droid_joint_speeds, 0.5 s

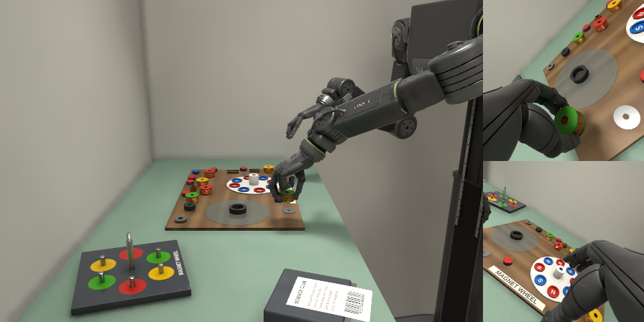R joints -10 12 -7 135 12 -72 23, 431 -147 157, 20 29 -93, 98 -5 20, 81, tips 13 -10 103, 18 89 104, 3 90 105, -11 90 102, -24 88 86. L joints 74 36 -107 92 35 -46 73, 567 119 77, 0 0 -100, -98 21 -1, 28, tips 13 -20 104, 21 -62 105, 5 -59 104, -8 -34 49, -18 -33 45. Torso joints 858. Base. Camera 840 1013 430, -17 -95 -27, -98 18 -1

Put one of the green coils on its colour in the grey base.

[0.00, 0.00, 0.00, 0.00, 0.00, 0.00, 0.00, 0.00, 0.000, 0.000, 0.000, 0.000, 0.000, 0.000, 0.000, 0.000, 0.000, 0.000, 0.000, 0.000, 0.000, 0.000, 0.000, 0.03, 0.01, -0.01, 0.02, 0.02, -0.01, 0.00, 0.83, -0.002, 0.021, 0.011, 0.000, -0.009, 0.004, 0.000, -0.010, 0.004, -0.002, -0.002, -0.002, 0.000, -0.002, -0.003, 0.000, 0.000, 0.000, 0.000]
